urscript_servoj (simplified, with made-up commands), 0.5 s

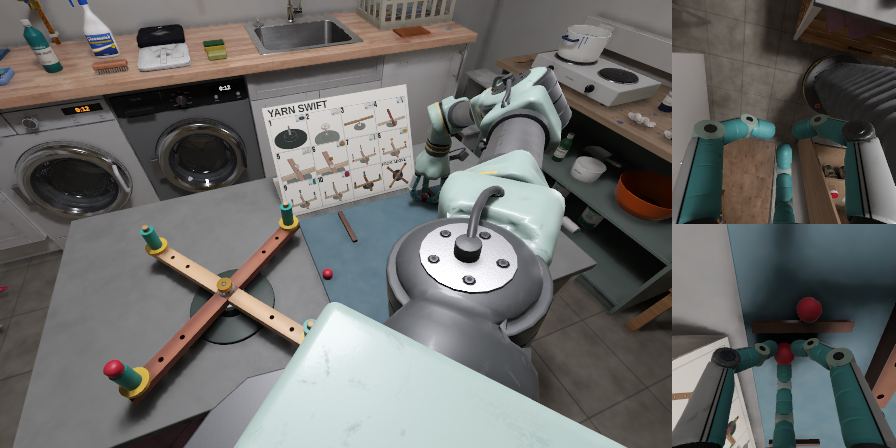R joints 80 94 -124 55 -78 66 4, 177 -780 26, 0 0 -100, -33 94 0, 18, tips 0 -17 146, 15 9 146, -15 9 146. L joints 120 65 -105 122 -111 114 -70, 381 317 295, 0 0 -100, 3 -100 0, 22, tips 0 19 133, 17 -10 133, -16 -9 133. Torso joints 449. Base. Head -61 47. Camera 63 -71 634, 33 -59 -73, -87 -49 0
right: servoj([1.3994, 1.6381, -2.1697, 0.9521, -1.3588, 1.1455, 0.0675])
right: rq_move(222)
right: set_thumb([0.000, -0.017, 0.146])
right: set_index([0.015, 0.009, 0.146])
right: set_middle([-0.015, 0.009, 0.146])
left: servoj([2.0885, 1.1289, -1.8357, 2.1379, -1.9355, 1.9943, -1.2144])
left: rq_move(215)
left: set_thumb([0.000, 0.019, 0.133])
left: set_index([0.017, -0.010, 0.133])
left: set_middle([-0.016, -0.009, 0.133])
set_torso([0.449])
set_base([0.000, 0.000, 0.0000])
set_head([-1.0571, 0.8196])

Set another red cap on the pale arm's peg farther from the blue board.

right: servoj([1.3860, 1.7739, -1.7238, 1.2598, -1.8635, 1.5035, 0.2572])
right: rq_move(248)
right: set_thumb([0.000, -0.011, 0.144])
right: set_index([0.006, 0.004, 0.141])
right: set_middle([-0.006, 0.004, 0.141])
left: servoj([2.0880, 1.1291, -1.8362, 2.1365, -1.9357, 1.9938, -1.2157])
left: set_index([0.017, -0.009, 0.133])
left: set_middle([-0.016, -0.010, 0.133])
set_base([0.000, 0.000, -0.0001])
